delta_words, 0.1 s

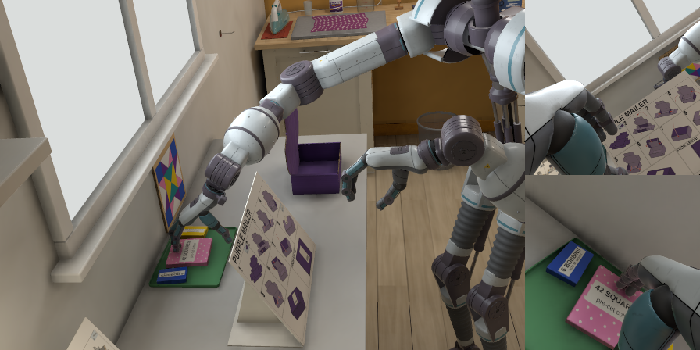R -307 1079 1564, 9 100 -1, -99 9 4, 119, tips 21 -23 147, 30 140 148, 6 138 150. L 153 755 1219, -41 91 10, 88 42 -21, 50, tips 21 -23 153, 30 -93 154, 6 -93 154. Base. Camera 1941, -6 48 87, 99 11 0

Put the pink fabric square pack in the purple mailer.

R left 12 up 15 away 1 tipleft 1t500500500i500500500m500498501 L up 1 open 1t500500501i500500500 B500500500
